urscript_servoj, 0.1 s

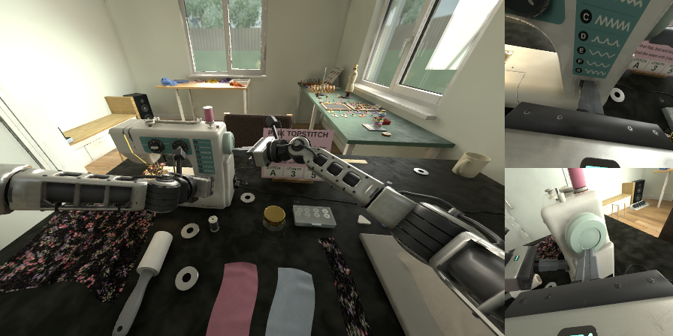R joints 66 12 -63 65 -73 34 -49, 608 108 210, 33 91 -25, 94 -34 1, 0. L joints 93 55 -115 119 12 -55 -85, 545 201 133, 87 -8 -49, -10 -100 -1, 0. Torso joints 337. Base. Head 6 34. Camera 127 7 478, 82 8 -56, 10 -99 0
servoj([1.1590, 0.2170, -1.0970, 1.1319, -1.2667, 0.5901, -0.8625]) # right
rq_move(255) # right
servoj([1.6174, 0.9569, -2.0105, 2.0743, 0.2053, -0.9526, -1.4754]) # left
rq_move(255) # left
set_torso([0.337])
set_base([0.000, 0.000, 0.0000])
set_head([0.1003, 0.6007])

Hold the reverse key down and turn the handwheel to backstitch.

servoj([1.1657, 0.1267, -1.0434, 0.9462, -1.2123, 0.6573, -1.0064]) # right
rq_move(254) # right
servoj([1.6157, 0.9563, -2.0137, 2.0680, 0.2123, -0.9453, -1.4777]) # left
rq_move(254) # left
set_base([0.000, 0.000, 0.0003])
set_head([0.0999, 0.5992])
